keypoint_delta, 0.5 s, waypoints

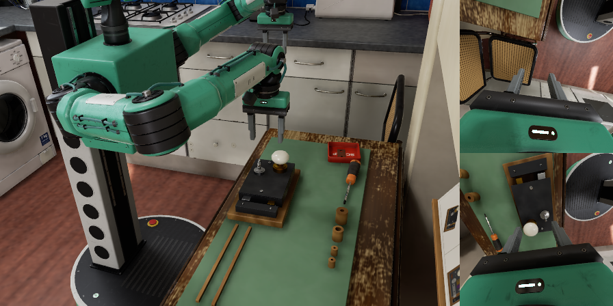R 70 533 978, 1 100 0, -95 1 32, 63. L 133 446 1421, 1 100 -1, -96 1 30, 50. Base. Camera 1469, -2 51 86, 100 5 0

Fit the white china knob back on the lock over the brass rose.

R450470459499500500498500500 L500500500 B500500500
